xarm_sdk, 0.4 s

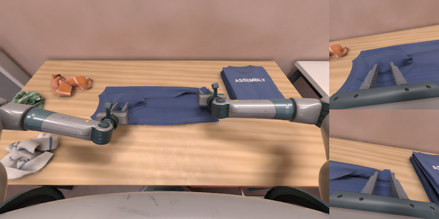R 673 -235 832, 86 1 -52, 1 -100 0, 44. L 564 233 840, 87 1 -50, 1 -100 -1, 45. Base. Head 0 55. Camera 127 0 1427, 57 0 -82, 0 -100 0
right.set_servo_cartesian([672.9, -235.4, 832.4, -179.8, -59.0, 0.1])
right.set_gripper_position(293)
left.set_servo_cartesian([563.9, 232.8, 839.7, -179.4, -60.1, -0.2])
left.set_gripper_position(296)
base.move(0.0, 0.0, 0.0)
head.move(-0.1, 55.0)

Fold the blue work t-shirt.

right.set_servo_cartesian([648.6, -235.2, 837.0, -179.7, -54.3, 0.1])
left.set_servo_cartesian([535.6, 233.2, 846.8, -179.5, -55.4, -0.2])
head.move(0.1, 55.0)
